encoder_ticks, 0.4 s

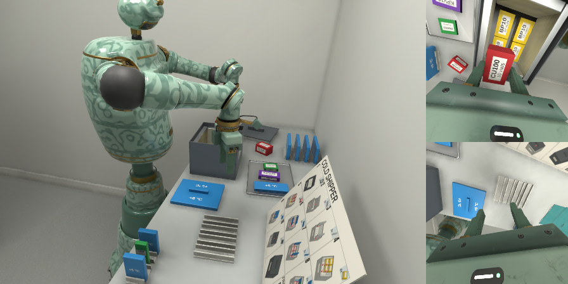R joints 117 66 -123 116 121 -91 53, 397 -331 1092, 0 0 -100, 36 -93 0, 56. L joints 72 26 -68 111 128 -138 34, 399 90 1095, 0 0 -100, -99 12 0, 51. Torso joints 440. Base. Camera 402 -1016 1498, -6 90 -44, 100 8 2
3380,2794,650,3367,3423,1016,2647,56,2862,2347,1275,3305,3503,480,2433,51,440,0,0,2048

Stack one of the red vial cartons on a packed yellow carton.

3379,2794,650,3367,3423,1016,2647,56,2846,2343,1271,3316,3488,484,2424,49,440,0,0,2048
